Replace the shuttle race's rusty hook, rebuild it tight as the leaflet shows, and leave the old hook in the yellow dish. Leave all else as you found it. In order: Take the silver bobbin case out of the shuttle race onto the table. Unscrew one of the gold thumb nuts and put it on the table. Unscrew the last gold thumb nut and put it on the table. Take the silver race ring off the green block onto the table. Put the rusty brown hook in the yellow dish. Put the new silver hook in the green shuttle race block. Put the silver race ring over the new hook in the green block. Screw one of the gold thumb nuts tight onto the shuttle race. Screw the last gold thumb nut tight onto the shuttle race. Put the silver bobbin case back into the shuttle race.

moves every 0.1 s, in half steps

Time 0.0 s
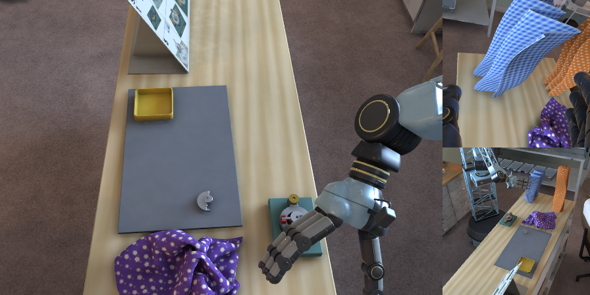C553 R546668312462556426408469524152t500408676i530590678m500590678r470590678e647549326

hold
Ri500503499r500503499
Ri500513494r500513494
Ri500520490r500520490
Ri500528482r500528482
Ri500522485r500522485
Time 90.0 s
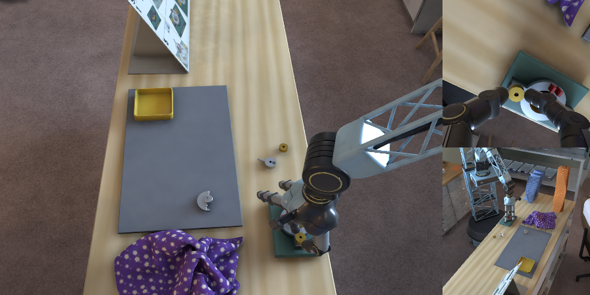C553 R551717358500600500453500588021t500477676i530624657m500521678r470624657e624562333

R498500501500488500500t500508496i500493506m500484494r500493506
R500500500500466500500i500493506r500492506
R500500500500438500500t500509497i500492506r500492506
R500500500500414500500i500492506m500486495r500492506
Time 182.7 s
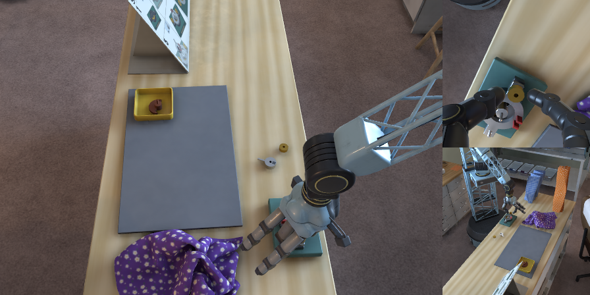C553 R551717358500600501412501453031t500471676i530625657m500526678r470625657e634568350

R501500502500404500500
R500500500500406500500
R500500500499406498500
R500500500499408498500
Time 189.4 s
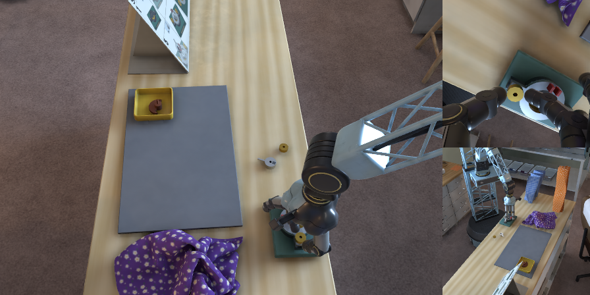C553 R551717358500600501453499588027t500473676i530597675m500524678r470601674e623561330

Rt500496500i500520489r500519487
Rt500499500i500520488
R500500500500482500500t500501500i500515489r500513490
R500500500500458500500r500508493
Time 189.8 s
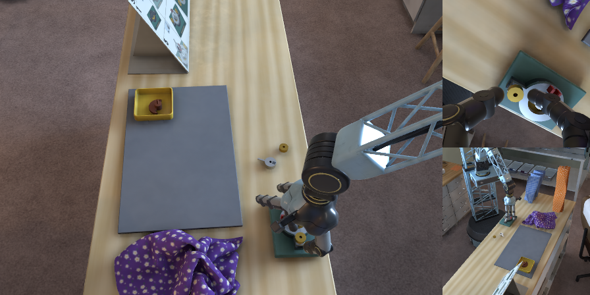C553 R551717358500600501448499586033t500470676i530618663m500527678r470618662e623562330

R500500500499434498500r500506495
R500500500499412498500i500505496
R500500500498402501500i500505496e527512547
R502500499498400501500
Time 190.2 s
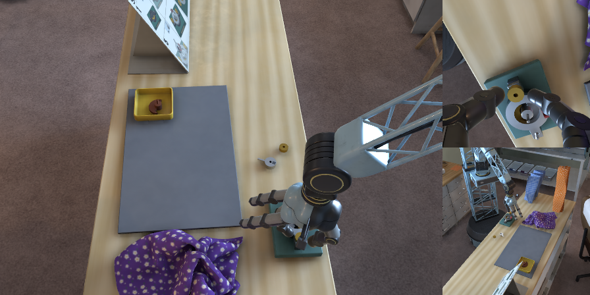C553 R551717358500600501405500531032t500471676i530624658m500527678r470624657e627563338

R503500501500402500500
R500500500500402500500e525518544
R500498500500404500500
R500500500500406500500
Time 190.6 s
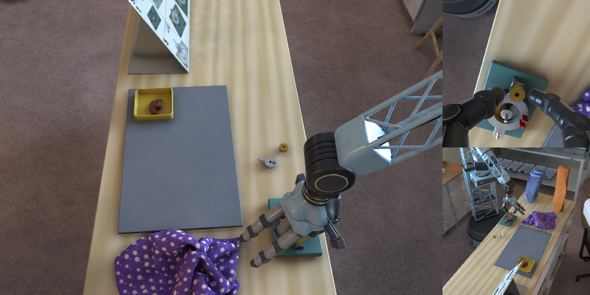C553 R551717358500600501409500458032t500471676i530623658m500527678r470624657e632567347

R499500498500406500500
R500500500500404500500e525526548
R501500502500404500500
R501502502500406500500
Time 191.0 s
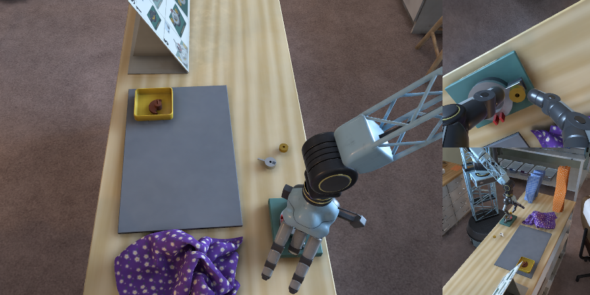C553 R551717358500600501452501412032t500471676i530623658m500527678r470624657e638572356

R499500498500406500500
R500500500500408500500
R501500502500408500500e523534545
R500502500500408500500
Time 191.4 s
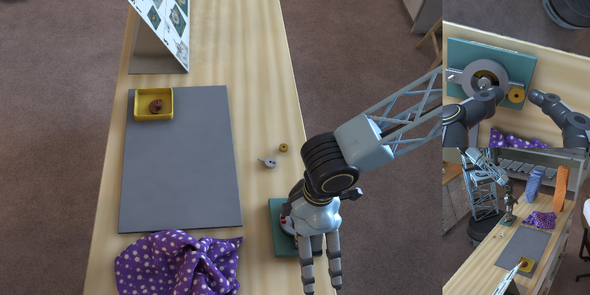C553 R551717358500600501530501405032t500471676i530623658m500527678r470624657e643578365

R500500500500410500500
R501500497500412500500
R502500499500412500500e517538539
R501500502500416500500
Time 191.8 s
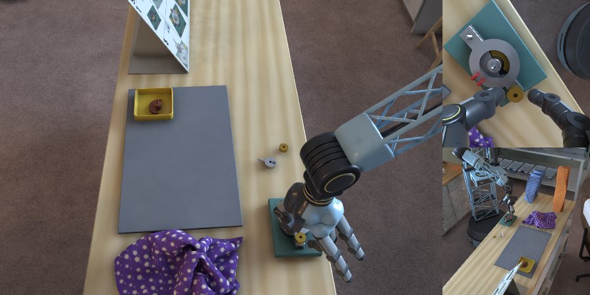C553 R551717358500600501583501445032t500471676i530623658m500527678r470624657e647586374

R499500503500428500500
R500502500500448500500
R499500498500476500500
R500500500
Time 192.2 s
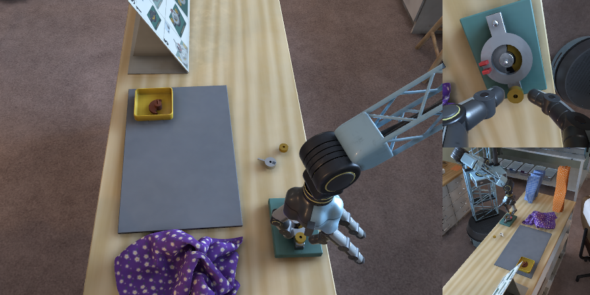C553 R551717358500600501596501473032t500471676i530623658m500527678r470624657e649590378

hold
hold
R500500500500500500500t500503500m500497500
Rt500505500m500494500
Rt500505500
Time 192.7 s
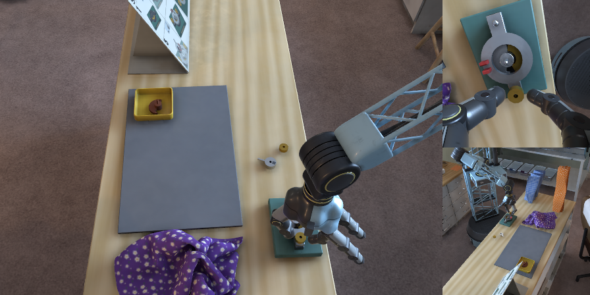C553 R551717358500600501596501473030t500472676i530623658m500526678r470624657e649590378

Rt500505500m500494500
Rt500505500m500494500
Rt500505500m500494500
Rt500502499i500501499m500496498
Rt500505498i500499501m500491496r500495504
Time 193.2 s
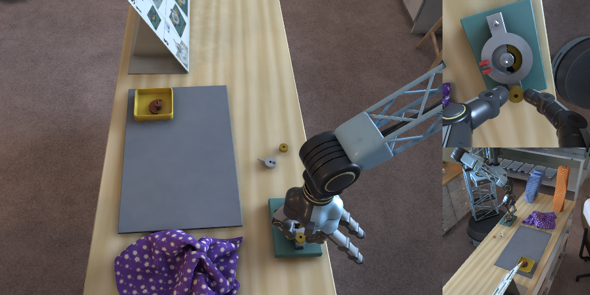C553 R551717358500600501596501473019t500477676i530623659m500520679r470624657e649590378

R502500499500510500500t500508497i500494505m500486494r500493506
R502500499500532500500t500508497i500491507r500493506
R500500500500554500500t500509497i500491507r500492506e490482483
R500500500500574500500i500492506r500492506
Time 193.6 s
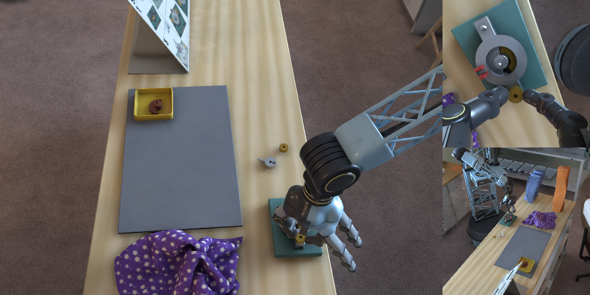C553 R551717358500600501588501452018t500478676i530615665m500519678r470617663e648588375

R500500500500586500500i500492505r500492506
R499500498500590500500i500492505r500492505e481468467
R500500500500590500500i500493504r500492505
R498500501500590500500i500492504r500492505
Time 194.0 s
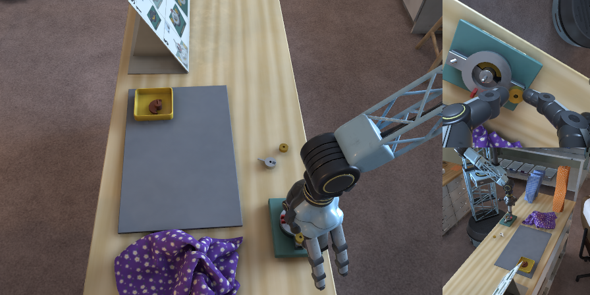C553 R551717358500600501539501408018t500478676i530606671m500519678r470607670e644580368

R498500501500592500500i500493504m500486495r500492505
R498500501500592500500i500493503r500493504e481472462
R498500501500592500500i500494503r500496502
R498500501500594500500
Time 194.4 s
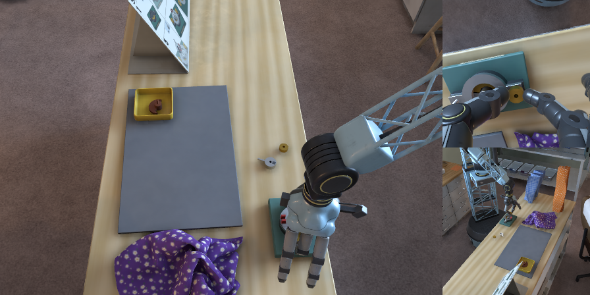C553 R551718358500600501479501402018t500478676i530599675m500519678r470600675e639574359

R498500501500596500500i500497501r500498500
R499500503500596500500
R499500503500596500500r500497501e479480463
R499500503500596500500
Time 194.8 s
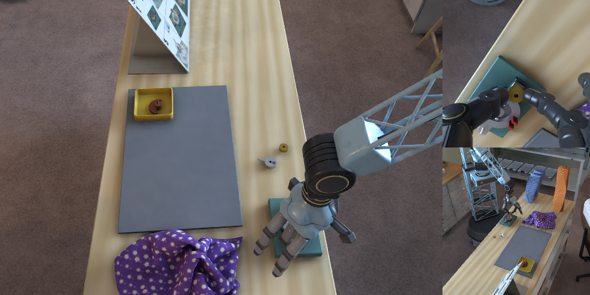C553 R551717358500600501414501449018t500478676i530595676m500519678r470597675e634568350

R499500503500596500500
R501500502500596500500
R501500502500598500500
R502500503500600500500
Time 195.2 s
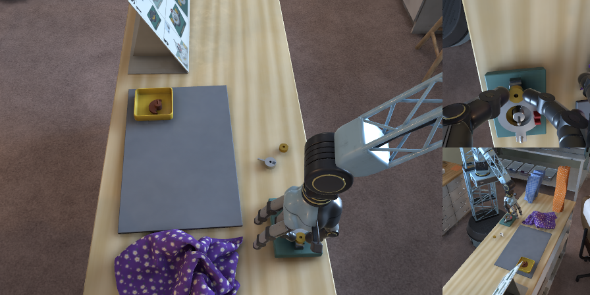C553 R551717358500600500401500511018t500478676i530595676m500519678r470595676e628564340

R501500502500600500500e478490462
R502500503500598500500
R502500503500584500500
R501500502502564499500
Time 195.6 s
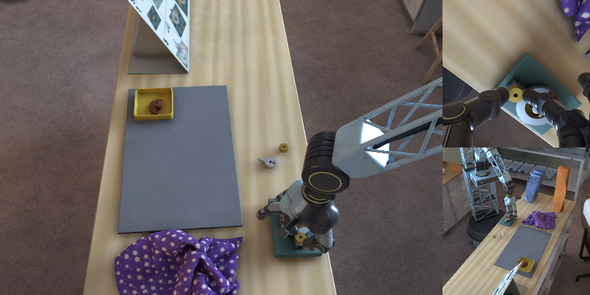C553 R551717358500600500439500580018t500478676i530595676m500519678r470595676e624562332

R503502501502536499500
R503502501500512500500
hold
hold
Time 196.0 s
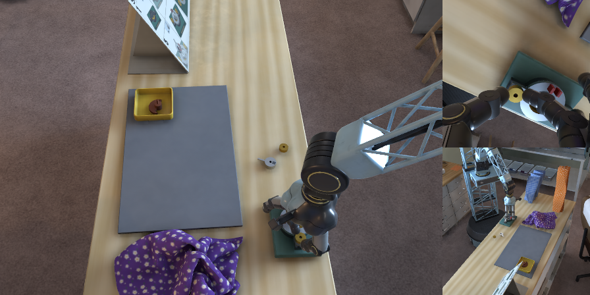C553 R551717358500600500454500589018t500478676i530595676m500519678r470595676e623562330

Rt500505499m500493498
Rt500501500m500499500
Rt500499500m500501500
hold
Rt500499500m500501500
Rt500499500
R500500500t500495500m500505500
Rt500493499i500514493m500507499r500514492
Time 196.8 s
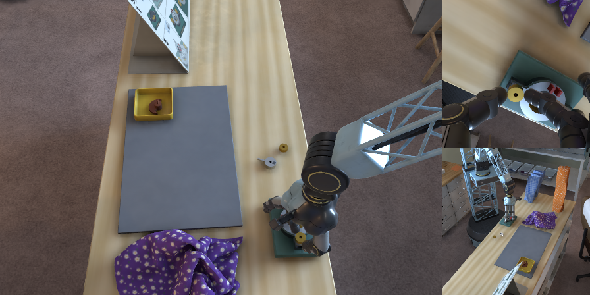C553 R551717358500600500453500588025t500474676i530595676m500523678r470595676e623562330

Rt500494499i500517491m500505499r500520489
Rt500498500i500521488m500503500r500522486
R500500500500490500500i500517488r500517488
R500500500500466500500i500513490r500510492
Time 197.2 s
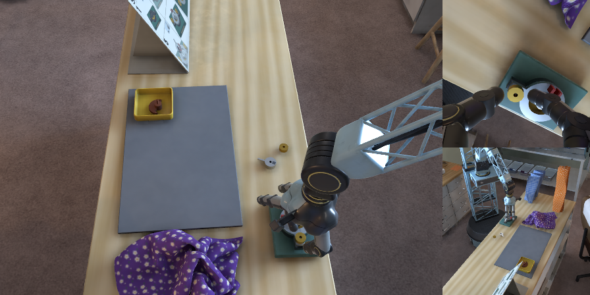C553 R551718358500600500448500585033t500470676i530618663m500527678r470619661e623562331

R500500500500440500500t500501500i500508493r500507494
R500500500500418500500e522508538
R500500500500406500500
R501500502500402500500i500501499
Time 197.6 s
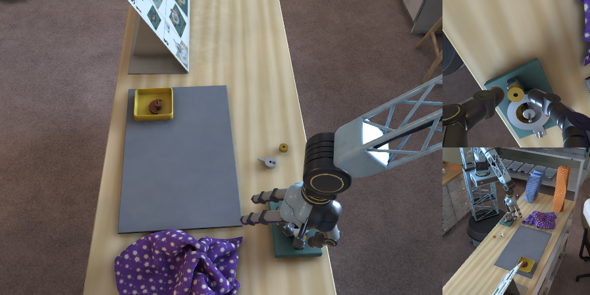C553 R551718358500600501407500537033t500471676i530624658m500527678r470624657e627563338

R502500499500400500500
R502500499500400500500
R500500500500402500500e527520547
R500500500500402500500
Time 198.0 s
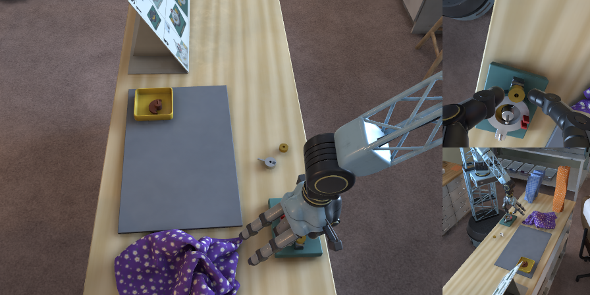C553 R551717358500600501404500472033t500471676i530624657m500527678r470624657e632567347

R501500502500404500500
R500498500500406500500
R499500498500406500500
R500500500499406498500
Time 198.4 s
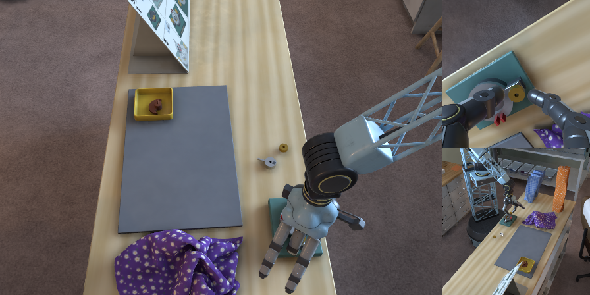C553 R551717358500600501456501410033t500471676i530624657m500527678r470624657e637571355

R500502500499406498500e523532549
R501500502500408500500
R501500502500410500500
R502500499500410500500
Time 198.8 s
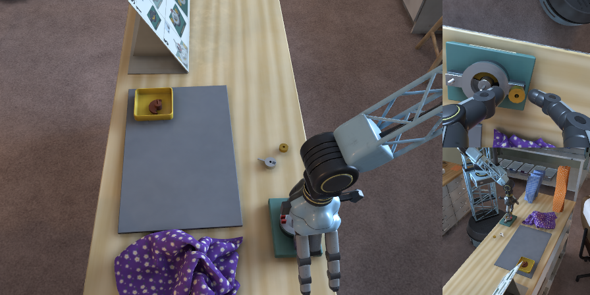C553 R551717358500600501525501403033t500471676i530624657m500527678r470624657e642578365

R500502500500408500500e522536543
R500502500500410500500
R500500500500412500500
R499500498500416500500
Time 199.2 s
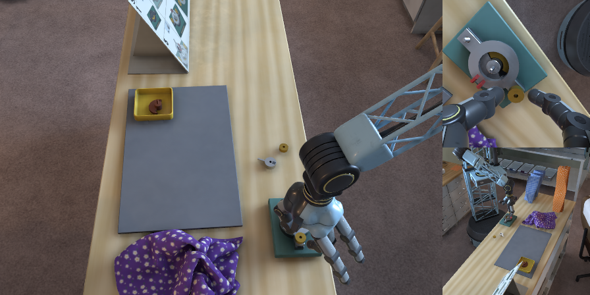C553 R551717358500600501581501441033t500471676i530624657m500527678r470624657e646585373

R501500502500428500500
R500500500500444500500e514528524
R500500500500470500500
hold
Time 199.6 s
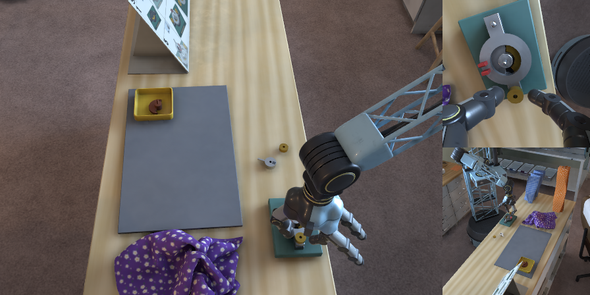C553 R551718358500600501596500471033t500471676i530624657m500527678r470624657e649591378

R499500498500500500500
hold
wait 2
Rt500504500m500496500
R500498500t500505500m500495500
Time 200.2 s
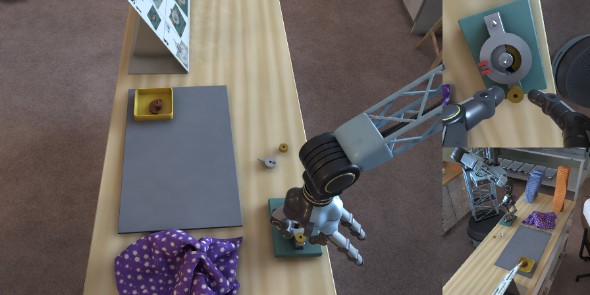C553 R551718358500600501596500471032t500471676i530624657m500527678r470624657e649591378

Rt500505500m500495500
Rt500505500m500495500
Rt500505500m500495500
Rt500505500m500495500
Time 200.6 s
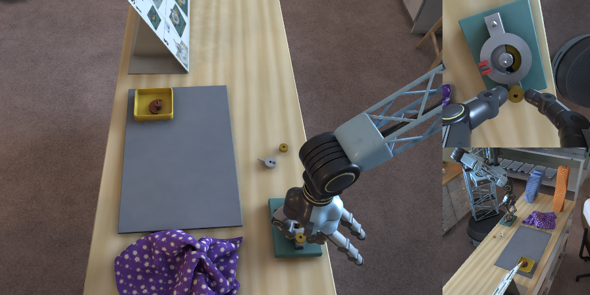C553 R551717358500600501596500471021t500477676i530624657m500521678r470624657e649591378

Rt500501500m500499500
Rt500503499i500499501m500494498r500499501
Rt500507497i500494505m500489495r500494505
Rt500509496i500493506m500486494r500493506
Ri500492506m500487495r500492506
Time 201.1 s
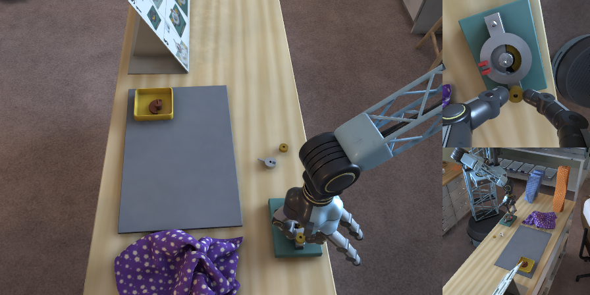C553 R551717358500600501596500471018t500478676i530619662m500519678r470619661e649591378

Rt500509497i500492506r500492506
R500500500500514500500i500492506r500492506
R500500500500538500500i500492505m500487495r500492505
R500500500500562500500i500492505r500492505
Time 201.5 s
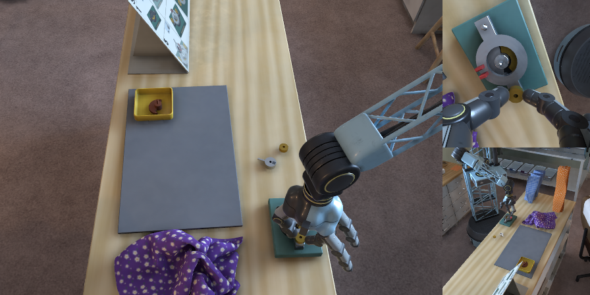C553 R551718358500600501588501453017t500478676i530609668m500519678r470610668e648589377

R500500500500578500500i500492505r500492505
R500500500500586500500i500492505r500492505e485468469
R500500500500590500500i500492505r500492505
R500500500500592500500i500492504r500492504
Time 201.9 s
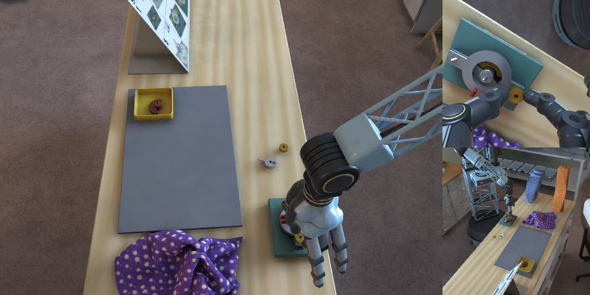C553 R551718358500600501549501413018t500478675i530602673m500519678r470602673e644582369

R500500500500592500500
R500500500500590500500e482472464
R498500501500590500500i500497501r500497501
R498500501500594500500
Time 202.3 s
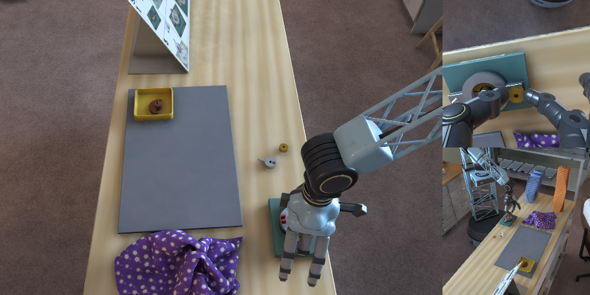C553 R551718358500600501472501404017t500479675i530595676m500520678r470595676e640575361

R500500500500596500500
R499500503500594500500
R499500503500594500500e480480465
R499500503500596500500
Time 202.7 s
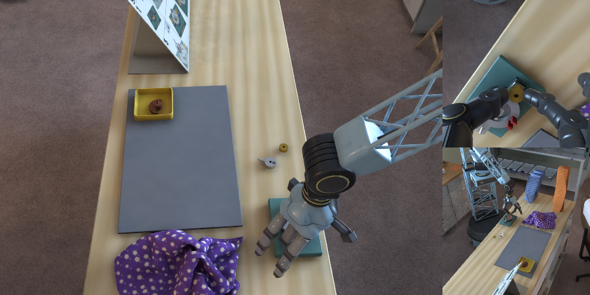C553 R551718358500600501415501447017t500479675i530594676m500520678r470594676e635569352

R499500503500598500500
R501500502500598500500
R501500502500598500500
R501500502500600500500
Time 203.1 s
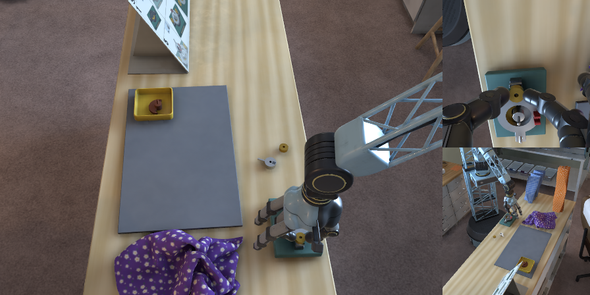C553 R551717358500600500402500519017t500479675i530594676m500520678r470594676e629565342

R501500502500600500500e478488462
R501500502500600500500
R502500503500592500500
R501500502502576499500
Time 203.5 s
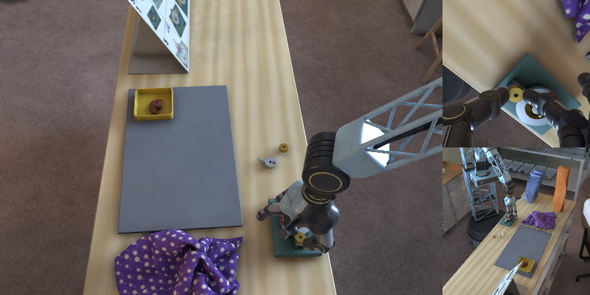C553 R551717358500600500433500574017t500479676i530594676m500519678r470594676e625562334

R501500502502554499500
R501502502500526500500
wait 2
Rt500507497m500489496
Rt500503499m500495499
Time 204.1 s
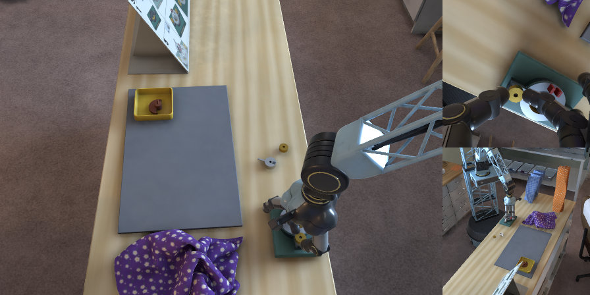C553 R551717358500600500454500589018t500477676i530594676m500519678r470594676e623562330

Rt500499500m500501500
R503500501
Rm500501500
Rt500499500m500501500
Rt500498500m500502500
Rt500494500i500507497m500506500r500507497
Rt500494500i500518490r500516491
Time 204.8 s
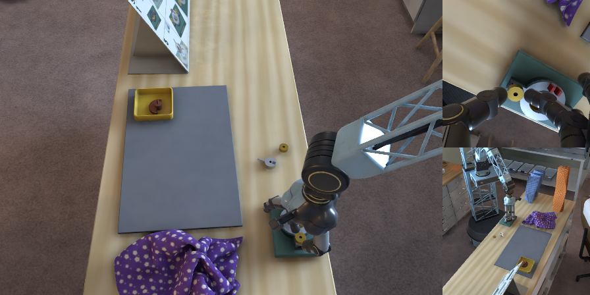C553 R551717358500600500453500588024t500475676i530595676m500522678r470595676e623562330

Rt500496500i500520489r500517491
R500500500500498500500t500499500i500519488r500516490
R500500500500480500500i500514490r500514490
R500500500500456500500i500510492r500512490
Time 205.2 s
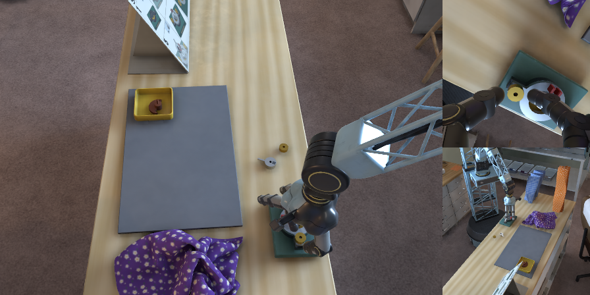C553 R551717358500600500448500585032t500471676i530618663m500526678r470615665e623562331

R500500500500432500500r500509493e518508531
R500500500500412500500i500503497
R500500500500402500500r500503498
R500500500500402500500i500501499
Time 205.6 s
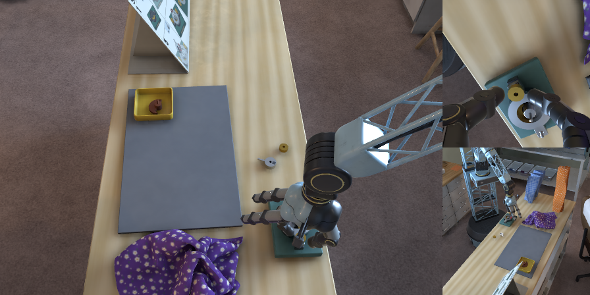C553 R551717358500600501408500539032t500471676i530623658m500526678r470624657e627564338

R500500500500402500500e526516545
R500500500500402500500
R500500500500402500500
R500500500500404500500
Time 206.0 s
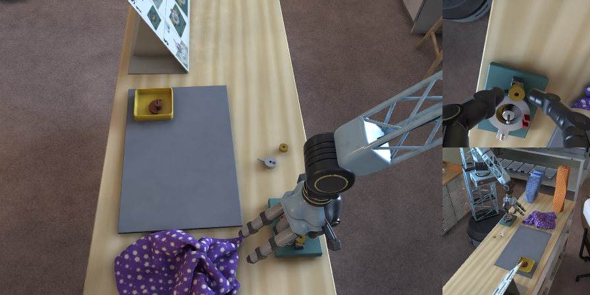C553 R551718358500600501406500465032t500471676i530625657m500526678r470625657e633567348

R500500500500406500500
R502500499500406500500e525526548
R502500499500406500500
R501500502500406500500
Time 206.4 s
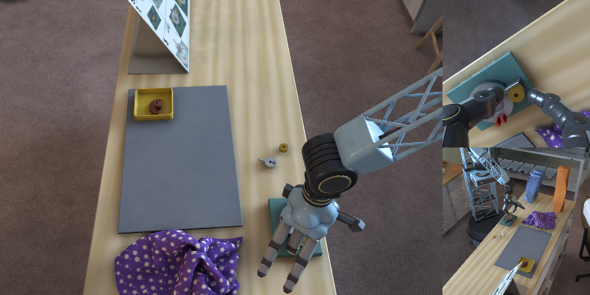C553 R551717358500600501453501412032t500471676i530625657m500526678r470625657e638572357

R500500500500406500500
R500502500499406498500
R501500502499408498500
R500500500500410500500e522536543
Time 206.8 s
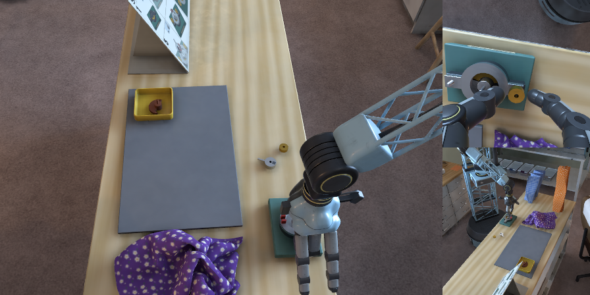C553 R551718358500600501514501401032t500471676i530625657m500526678r470625657e643579366

R500500500500410500500
R500502500500412500500
R500500500500414500500
R502500499500422500500
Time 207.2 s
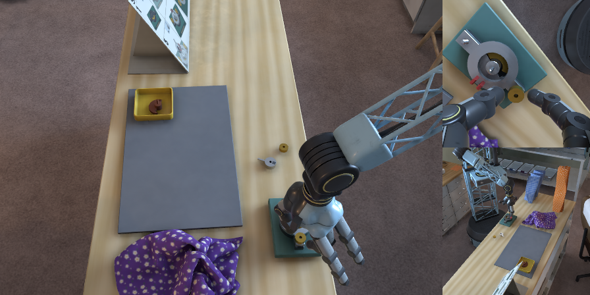C553 R551717358500600501579500438032t500471676i530625657m500526678r470625657e647586374

R500500500500434500500e513530527
R500502500500456500500
hold
hold
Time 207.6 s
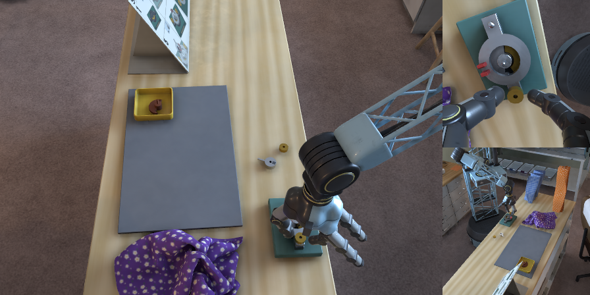C553 R551718358500600501595500468032t500471676i530625657m500526678r470625657e649591378

hold
R500498500500500500500t500504500m500496500
Rt500505500m500495500
Rt500505500
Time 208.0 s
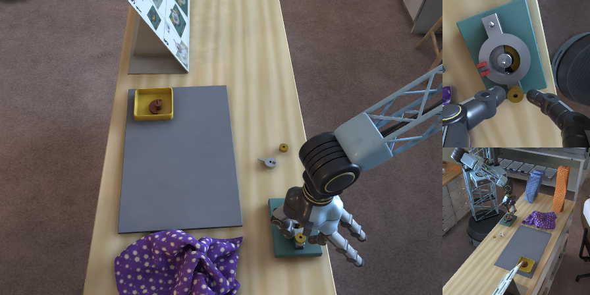C553 R551717358500600501595500468027t500473676i530625657m500524678r470625657e649591378

Rt500505500m500495500
Rt500505500m500495500
Rt500501500m500495500
Rt500501500m500499500
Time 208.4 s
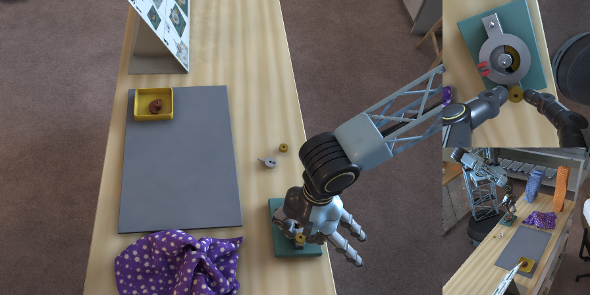C553 R551717358500600501595500468020t500477676i530625657m500520678r470625657e649591378

Rt500504498i500498502m500494497r500499501
Rt500508497i500494505m500490496r500495504
Rt500510496i500493506m500487495r500492507
Rt500509497i500492506r500492506
Ri500492506r500492506
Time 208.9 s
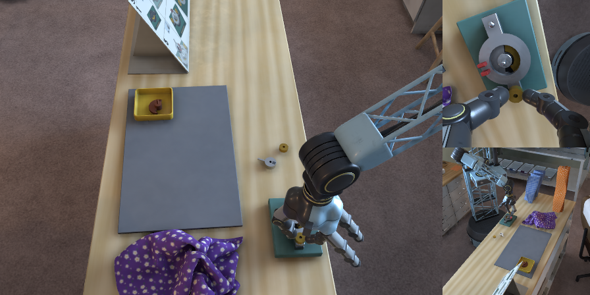C553 R551717358500600501595500468018t500478676i530618663m500519678r470618662e649591378

R500500500500516500500i500492506r500492506
R500500500500538500500i500492505r500492505
R500500500500560500500i500492505r500492505
R500500500500578500500i500492505r500492505e487470473
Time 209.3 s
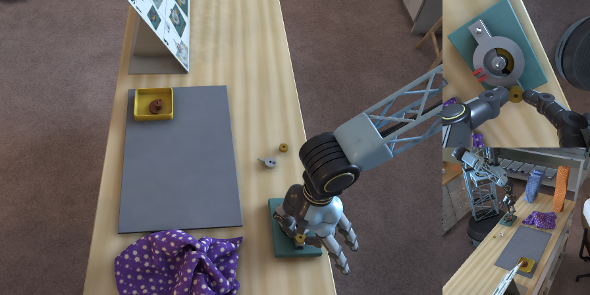C553 R551718358500600501583500444017t500478676i530608669m500519678r470608669e647587375

R500500500500586500500i500492505r500492505
R499500498500588500500i500492504r500492505
R499500498500590500500e482468464
R498500501500592500500
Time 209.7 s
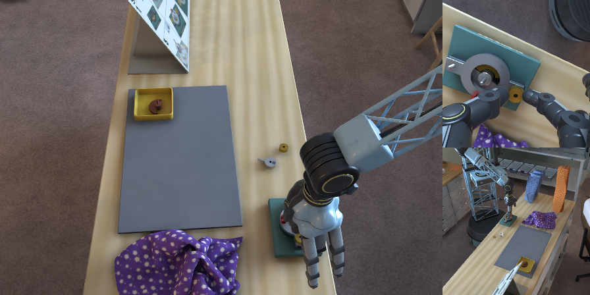C553 R551717358500600501539501408017t500478676i530600674m500519678r470601674e643580367

R498500501500594500500i500496502r500499500
R498500501500594500500
R498500501500594500500e480472461
R498500501500594500500m500487495r500498501
